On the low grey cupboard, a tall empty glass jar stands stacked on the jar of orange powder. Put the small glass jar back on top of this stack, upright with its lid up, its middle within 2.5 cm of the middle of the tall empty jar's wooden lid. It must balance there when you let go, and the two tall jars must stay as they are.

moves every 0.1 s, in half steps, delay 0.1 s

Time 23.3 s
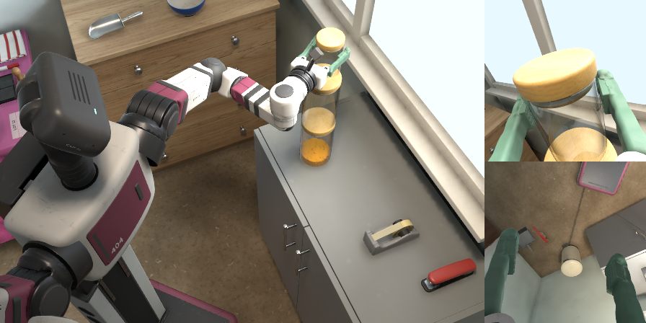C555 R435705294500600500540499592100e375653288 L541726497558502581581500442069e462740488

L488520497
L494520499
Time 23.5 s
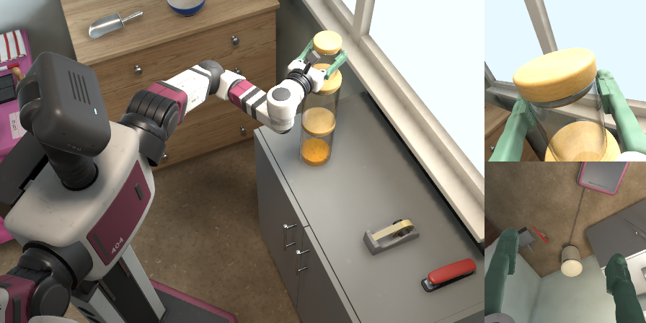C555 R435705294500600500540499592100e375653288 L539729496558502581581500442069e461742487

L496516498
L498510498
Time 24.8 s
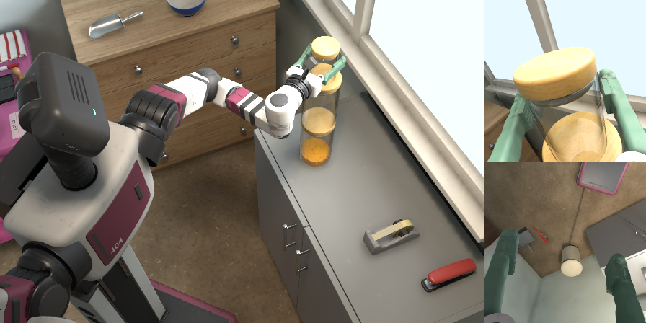C555 R434705294500600501540499592100e375653288 L539732496558502581581500442082e459745486

hold
hold
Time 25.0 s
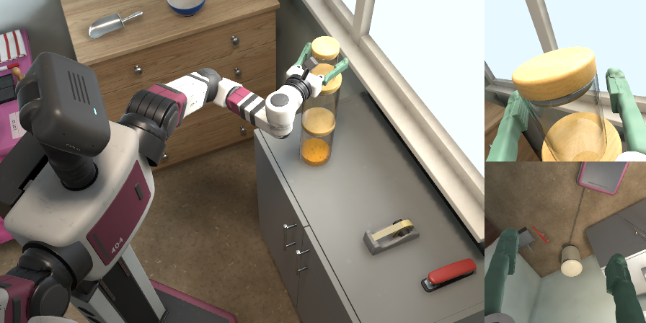C555 R435705294500600501540499592100e375653288 L539732496558502581581500442090e459745486

L498500496500500500510
L491498487
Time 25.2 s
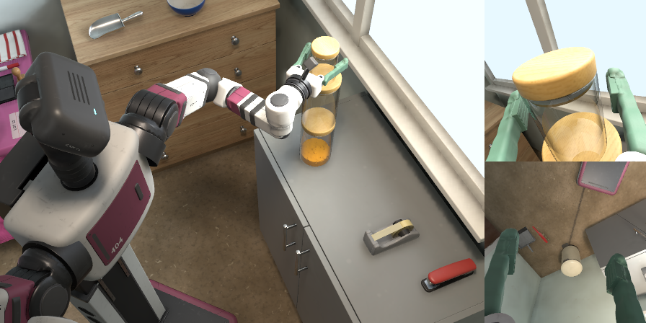C555 R434705294500600501540499592100e375653288 L539732496558502581581500442090e459746485

L482498473
L468496455
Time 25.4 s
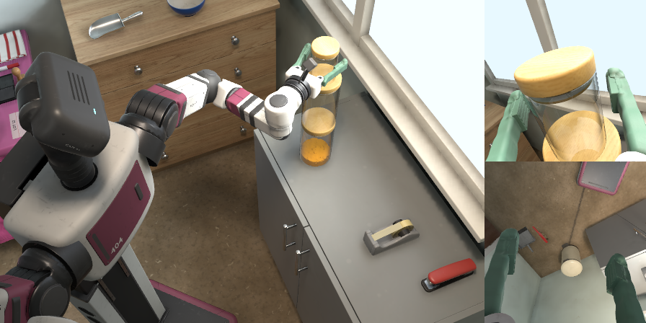C555 R435705294500600500540499592100e375653288 L537732494558502581581500442093e459748484

L457492440
L454488436
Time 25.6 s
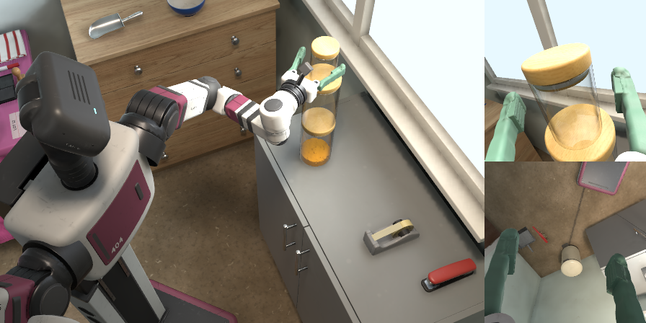C555 R435705294500600500540500592100e375653288 L533732488558502581581500442100e459755478

L457488440
L466488451
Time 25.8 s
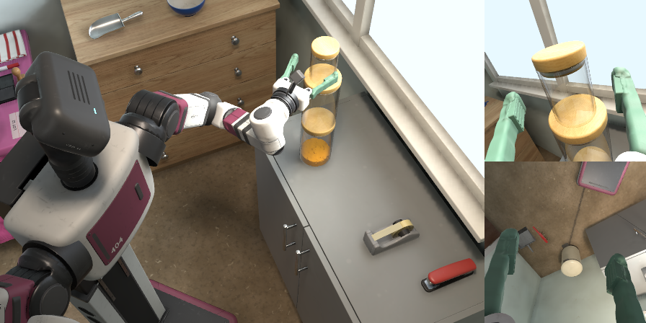C555 R434705294500600500540500592100e375653288 L528730481558502581581500442100e460763469

L475488464
L486492483
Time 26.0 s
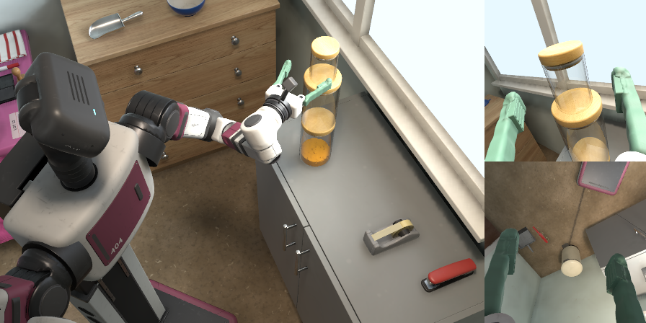C555 R434705293500600500540499592100e375653288 L524729476558502581581500442100e460767463

L496498496
hold
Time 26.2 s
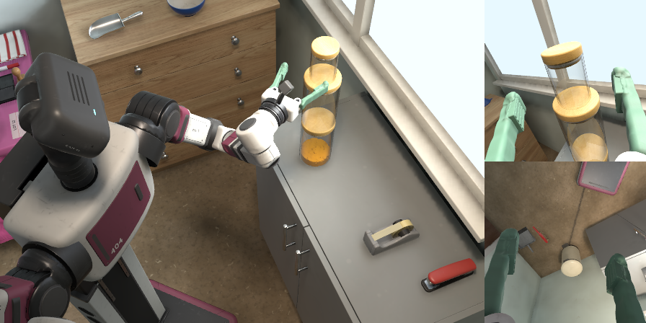C555 R434705293500600501540499592100e375653288 L523728475558502581581500442100e461767462

hold
hold
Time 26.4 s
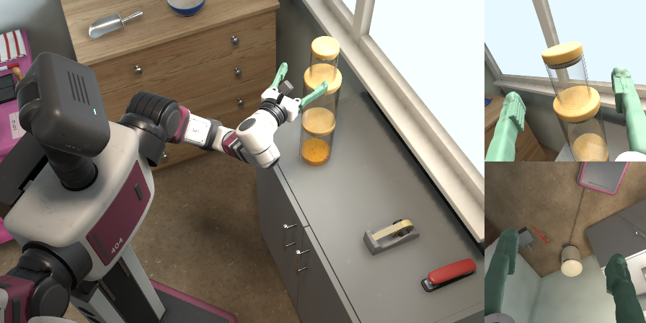C555 R434705294500600500540499592100e375653288 L523728475558502581581500442100e461767461

hold
L502500498
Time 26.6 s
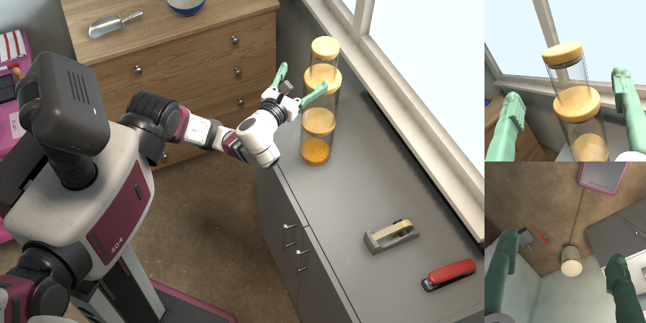C555 R434705294500600501540499592100e375653288 L523728475558502581581500442100e461767462

L504500498
hold
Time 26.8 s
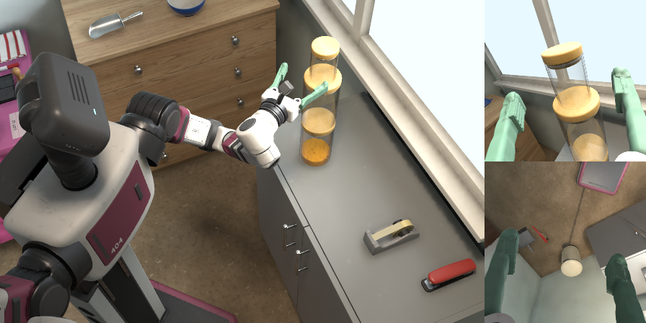C555 R434705293500600501540499592100e375653288 L524728474558502581581500442100e461768461

hold
hold
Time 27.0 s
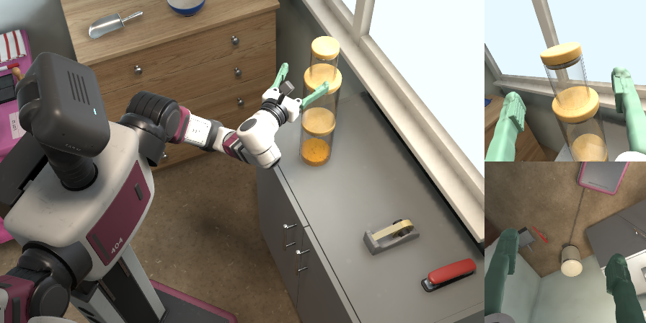C555 R435705294500600501540499592100e375653288 L524728474558502581581500442100e461768461

hold
hold
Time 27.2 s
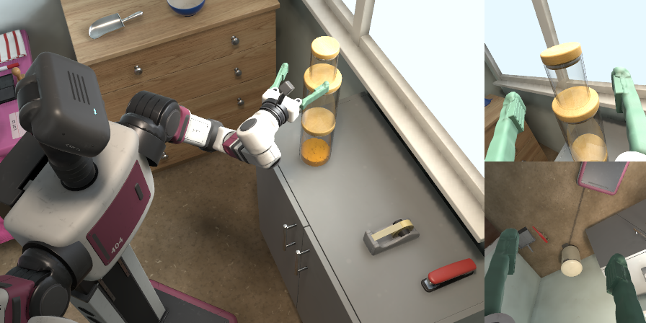C555 R434705294500600501540499592100e375653288 L524728475558502581581500442100e461768461

hold
hold
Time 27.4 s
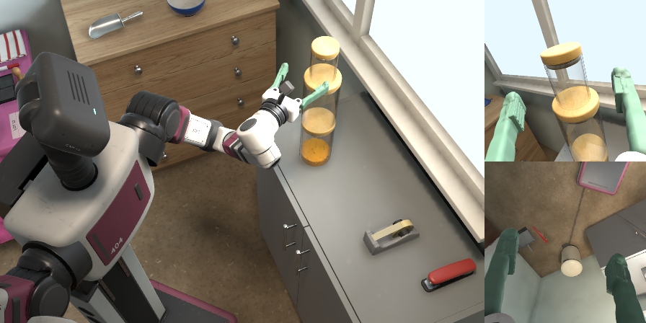C555 R434705294500600501540499592100e375653288 L524728474558502581581500442100e461768461

hold
hold
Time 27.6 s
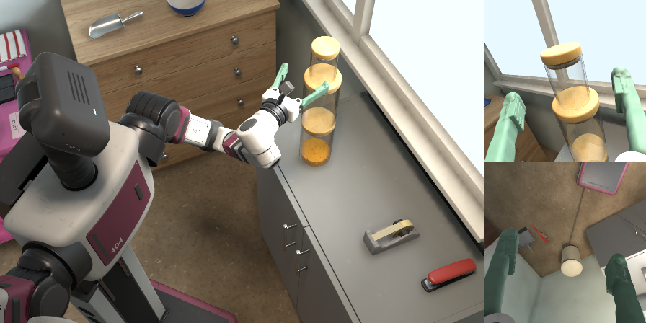C555 R434705294500600501540499592100e375653288 L524728474558502581581500442100e461768461

done
